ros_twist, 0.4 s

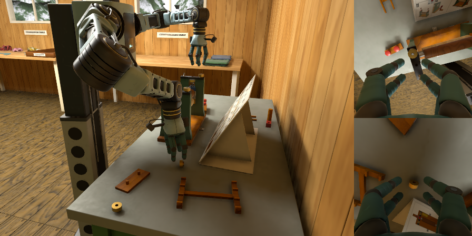R 309 -246 59, 11 -4 -99, -27 96 -7, 42, tips 19 -29 131, 19 29 131, -19 29 131, -19 -29 131. L 403 259 299, 0 0 -100, -52 -85 0, 32, tips 19 24 131, 19 -24 131, -19 -23 131, -19 24 131. Base. Camera 327 -1010 481, -2 93 -36, 100 2 1

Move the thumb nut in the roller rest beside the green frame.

right_twist: {linear: {x: -0.002, y: 0.001, z: -0.027}, angular: {x: 0.11, y: -0.05, z: -0.38}}
right_gripper: {position: 0.042}
right_thumb: {thumb_x: 0.000, thumb_y: 0.000, thumb_z: 0.000}
right_index: {index_x: 0.000, index_y: 0.000, index_z: 0.000}
right_middle: {middle_x: 0.000, middle_y: 0.000, middle_z: 0.000}
right_ring: {ring_x: 0.000, ring_y: 0.000, ring_z: 0.000}
left_twist: {linear: {x: 0.000, y: 0.000, z: 0.000}, angular: {x: 0.00, y: 0.00, z: 0.00}}
left_gripper: {position: 0.033}
left_thumb: {thumb_x: 0.000, thumb_y: 0.000, thumb_z: 0.000}
left_index: {index_x: 0.000, index_y: 0.000, index_z: 0.000}
left_middle: {middle_x: 0.000, middle_y: 0.000, middle_z: 0.000}
left_ring: {ring_x: 0.000, ring_y: 0.000, ring_z: 0.000}
cmd_vel: {linear: {x: 0.000, y: 0.000}, angular: {z: 0.000}}
